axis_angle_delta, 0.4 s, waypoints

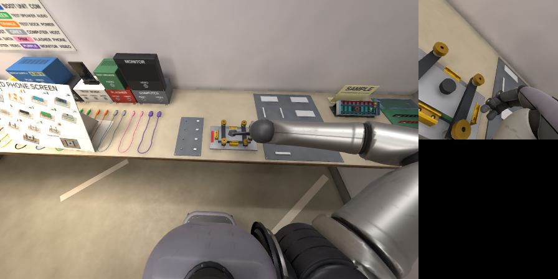R 454 -157 96, 0 0 -100, 95 -30 0, 39, tips 12 14 104, 20 65 106, 5 65 105, -8 34 55. Base. Head 2 58. Camera 120 2 598, 53 2 -85, 4 -100 0

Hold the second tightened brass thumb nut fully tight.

position: 0.8 -6.0 4.6; rotation: 0.21 0.97 -0.09 0.1; gripper: 8.1; thumb: 0.0 -2.4 -0.1; index: 0.0 2.3 0.0; middle: 0.0 2.5 0.0; ring: 0.0 0.1 0.0
base: 0.0 0.0 0.0
